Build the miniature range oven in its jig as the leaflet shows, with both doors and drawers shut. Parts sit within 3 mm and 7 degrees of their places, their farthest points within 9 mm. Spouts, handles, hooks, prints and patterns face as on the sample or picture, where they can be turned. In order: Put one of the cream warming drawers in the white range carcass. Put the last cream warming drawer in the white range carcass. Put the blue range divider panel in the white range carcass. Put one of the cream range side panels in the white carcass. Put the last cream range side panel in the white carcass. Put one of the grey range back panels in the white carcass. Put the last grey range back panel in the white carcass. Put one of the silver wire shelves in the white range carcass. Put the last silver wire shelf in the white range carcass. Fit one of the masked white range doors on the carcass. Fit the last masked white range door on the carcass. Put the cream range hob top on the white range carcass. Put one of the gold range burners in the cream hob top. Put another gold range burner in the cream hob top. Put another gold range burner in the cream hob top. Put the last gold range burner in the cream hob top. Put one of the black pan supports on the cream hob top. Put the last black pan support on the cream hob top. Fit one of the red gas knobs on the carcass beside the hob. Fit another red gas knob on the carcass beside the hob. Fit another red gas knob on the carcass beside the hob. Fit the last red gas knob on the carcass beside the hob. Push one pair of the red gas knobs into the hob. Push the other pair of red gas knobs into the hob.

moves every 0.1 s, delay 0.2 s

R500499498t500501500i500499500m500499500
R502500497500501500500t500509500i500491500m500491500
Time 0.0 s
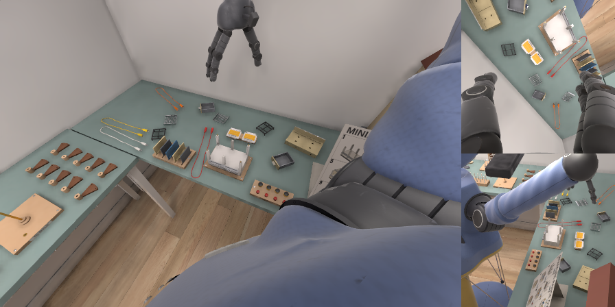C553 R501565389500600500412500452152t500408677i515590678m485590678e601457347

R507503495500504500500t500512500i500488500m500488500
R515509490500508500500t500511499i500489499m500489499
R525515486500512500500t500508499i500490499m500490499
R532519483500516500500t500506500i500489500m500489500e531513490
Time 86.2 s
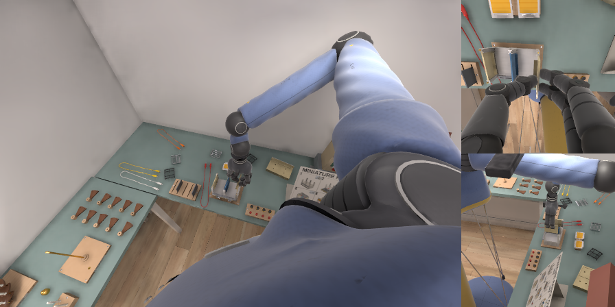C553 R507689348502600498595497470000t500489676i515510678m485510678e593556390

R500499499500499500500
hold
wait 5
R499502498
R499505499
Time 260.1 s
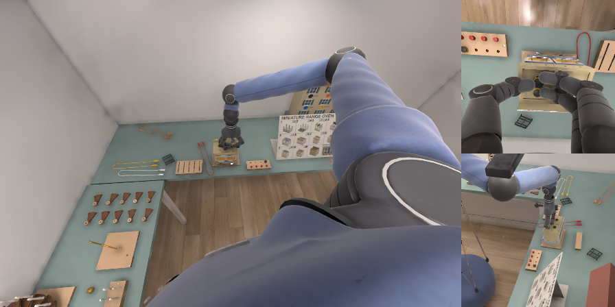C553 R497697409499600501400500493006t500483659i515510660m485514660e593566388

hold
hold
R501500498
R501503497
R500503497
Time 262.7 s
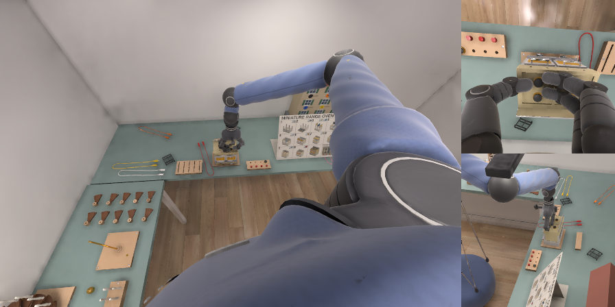C553 R497700409499600500400499494016t500479659i515517660m485518660e593568388

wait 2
R500494499
R501489499500501500500
R506485498500503500500
R512484497500507500500
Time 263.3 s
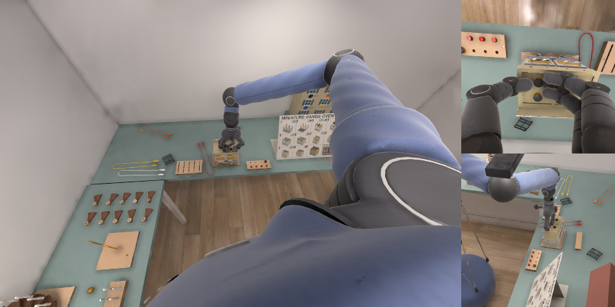C553 R497699409499600500400499494016t500480659i515518660m485518660e593568388

R521488496500512500500
R529494495500516500500
R534499496500518500500e528498487
R534502496500518500500
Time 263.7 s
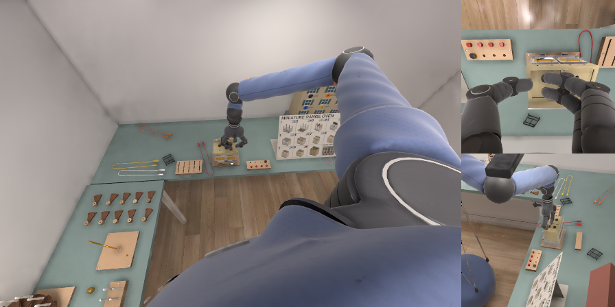C553 R504693408499600500400499507016t500480659i515518660m485518660e604566384

R534504496500518500500
R534506495500519500500
R534508495500519500500
R533509495500518500500
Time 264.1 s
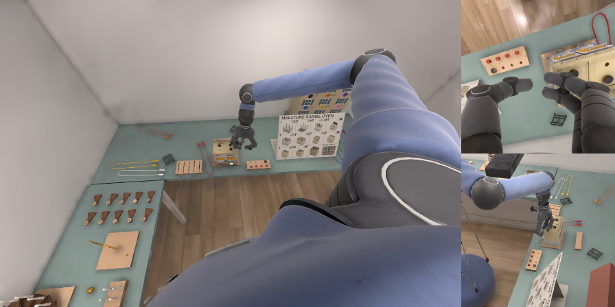C553 R519695407499600500406499535016t500480659i515518660m485518660e616565377

R534512495500518499500
R534514495500518500500e521500485
R534517495500519500500e520501485
R534520496500518500500
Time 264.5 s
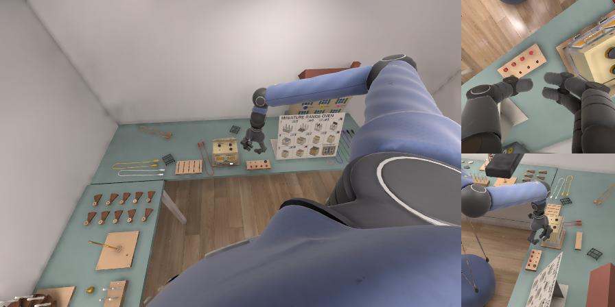C553 R534700405500600500420500560016t500480659i515518660m485518660e626566370

R532524495500517500500
R528526496500515500500
R520526497500511500500
R513523498501507500500
